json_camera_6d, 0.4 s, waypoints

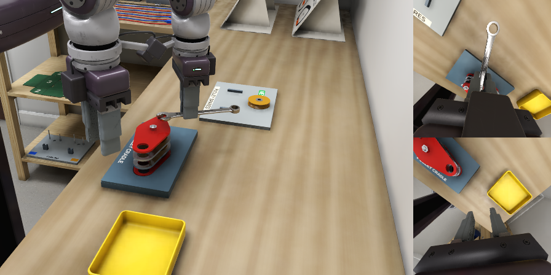R -156 2 667, -5 85 53, 64 43 -64, 36. L -35 -55 887, -4 85 53, 28 52 -81, 13. Base. Camera 517, 4 -85 -52
{"right": {"position": [-0.156, 0.002, 0.667], "rotation": [0.766, -0.304, 0.566, 0.641, 0.431, -0.636], "gripper": 0.036}, "left": {"position": [-0.035, -0.055, 0.887], "rotation": [0.958, -0.114, 0.262, 0.283, 0.516, -0.809], "gripper": 0.013}, "base": [0.000, 0.000, 0.000]}

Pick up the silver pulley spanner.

{"right": {"position": [-0.156, 0.002, 0.667], "rotation": [0.766, -0.304, 0.566, 0.641, 0.430, -0.636], "gripper": 0.036}, "left": {"position": [-0.037, -0.089, 0.941], "rotation": [0.842, -0.247, 0.479, 0.537, 0.462, -0.706], "gripper": 0.000}, "base": [0.000, 0.000, 0.000]}
